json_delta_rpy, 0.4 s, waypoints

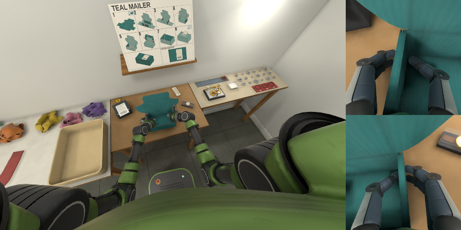R 597 -107 37, 68 2 -73, 3 -100 0, 3, tips 0 -10 145, 12 10 146, -12 11 145. L 590 104 19, 73 19 -66, 13 -98 -14, 29, tips 0 20 142, 12 -24 146, -12 -27 146. Base. Camera 94 -15 852, 51 -10 -85, -19 -98 0

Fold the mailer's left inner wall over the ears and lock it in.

{"right": {"position": {"x": 2.2, "y": -0.3, "z": -1.3}, "rotation": {"roll": -0.2, "pitch": 0.2, "yaw": 0.0}, "grip": 0.00, "thumb": {"thumb_x": 0.0, "thumb_y": 19.2, "thumb_z": -9.7}, "index": {"index_x": 0.0, "index_y": -17.6, "index_z": -8.3}, "middle": {"middle_x": 0.0, "middle_y": -16.8, "middle_z": -8.1}}, "left": {"position": {"x": -2.6, "y": 0.9, "z": -6.8}, "rotation": {"roll": -0.9, "pitch": -0.7, "yaw": -2.0}, "grip": 0.43, "thumb": {"thumb_x": 0.0, "thumb_y": 23.7, "thumb_z": 4.1}, "index": {"index_x": 0.0, "index_y": -0.8, "index_z": 0.2}, "middle": {"middle_x": 0.0, "middle_y": -0.8, "middle_z": 0.5}}, "base": {"forward": -0.1, "left": 0.1, "turn_left": 0.0}}
